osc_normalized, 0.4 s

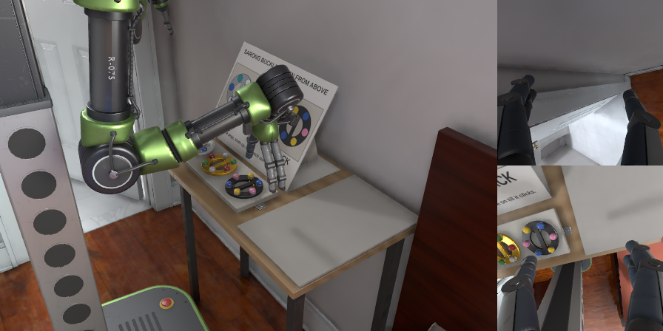R 345 -175 143, 0 0 -100, -5 -100 0, 126, tips 0 -75 146, 12 74 146, -12 74 147. L 452 762 259, 41 63 -66, -16 -66 -73, 126, tips 0 75 145, 12 -74 147, -12 -74 147. Base. Camera -102 -991 749, 38 75 -54, 89 -45 -1

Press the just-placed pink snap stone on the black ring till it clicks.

done
